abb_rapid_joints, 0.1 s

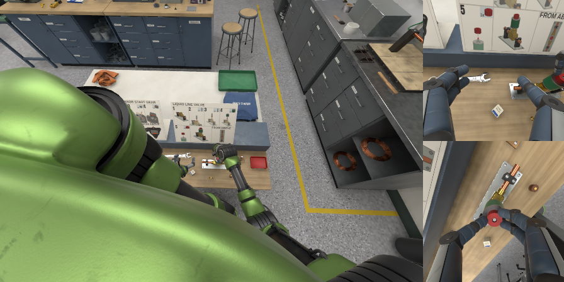R joints -47 6 82 13 -49 159, 396 148 930, 0 0 -100, -45 -89 0, 18, tips 0 -18 144, 12 16 146, -12 18 146. L joints 92 -40 110 55 -104 -6, 273 318 982, 76 30 -58, 36 -93 0, 85, tips 0 52 146, 12 -50 147, -12 -50 147. Torso joints 832. Base. Head 29 63. Camera 87 31 1817, 40 22 -89, 48 -88 0
T_ROB_R: MoveAbsJ [-47.4,5.7,82.0,13.0,-49.3,159.1], vmax, fine, tool0;
T_ROB_R: g_MoveTo 17.9;
T_ROB_R: Set_thumb [0.0,-17.9,144.5];
T_ROB_R: Set_index [11.5,16.2,145.7];
T_ROB_R: Set_middle [-11.5,17.9,146.2];
T_ROB_L: MoveAbsJ [92.5,-40.0,110.1,55.5,-103.5,-5.8], vmax, fine, tool0;
T_ROB_L: g_MoveTo 84.8;
T_ROB_L: Set_thumb [0.0,51.6,145.7];
T_ROB_L: Set_index [11.5,-50.3,147.1];
T_ROB_L: Set_middle [-11.5,-50.3,147.1];
Set_torso [832.0];
Set_base [0.0,0.0,0.0];
Set_head [28.5,63.1];

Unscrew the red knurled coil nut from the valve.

T_ROB_R: MoveAbsJ [-47.4,5.7,82.1,13.0,-49.4,159.2], vmax, fine, tool0;
T_ROB_R: g_MoveTo 1.6;
T_ROB_R: Set_thumb [0.0,12.1,126.5];
T_ROB_R: Set_index [11.5,-6.8,134.7];
T_ROB_R: Set_middle [-11.5,-7.1,134.2];
T_ROB_L: MoveAbsJ [92.6,-40.0,110.2,55.4,-103.6,-5.9], vmax, fine, tool0;
T_ROB_L: g_MoveTo 85.0;
T_ROB_L: Set_thumb [0.0,51.9,145.7];
T_ROB_L: Set_index [11.5,-50.7,147.1];
T_ROB_L: Set_middle [-11.5,-50.7,147.1];
Set_base [0.1,0.0,0.0];
